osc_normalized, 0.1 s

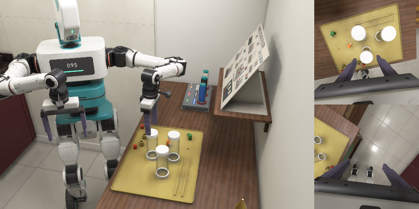R 508 -15 252, 0 0 -100, 0 -100 0, 128. L 431 341 189, 0 0 -100, 88 -47 0, 78. Base. Camera 1506 192 985, -84 14 -53, 17 99 -1

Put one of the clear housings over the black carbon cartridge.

[0.000, 0.000, 0.000, 0.000, 0.000, 0.000, -1.00, 0.002, 0.001, -0.022, 0.002, -0.007, -0.007, -0.21, 0.000, 0.000, 0.000]
